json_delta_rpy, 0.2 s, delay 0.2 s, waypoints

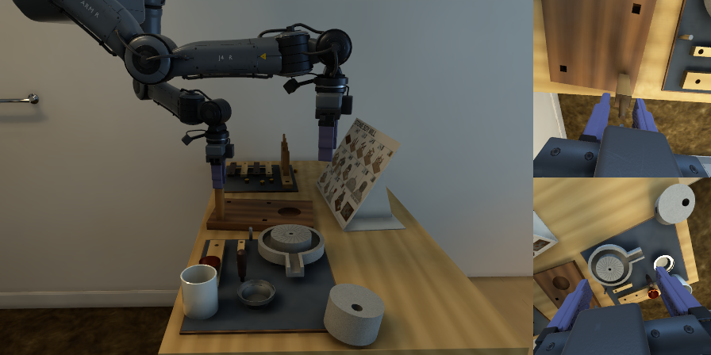R 631 -120 314, 0 0 -100, 0 -100 0, 94. L 298 85 143, 0 0 -100, 14 -99 0, 35. Base. Camera 700 -951 528, -23 92 -32, 97 24 -1

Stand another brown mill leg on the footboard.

{"right": {"position": {"x": 0.5, "y": 0.2, "z": 0.2}}, "left": {"position": {"x": 2.6, "y": 10.7, "z": 41.0}, "rotation": {"roll": 0.1, "pitch": -0.1, "yaw": 0.0}, "grip": 0.47}, "base": {"forward": -0.4, "left": 0.2, "turn_left": 0.0}}
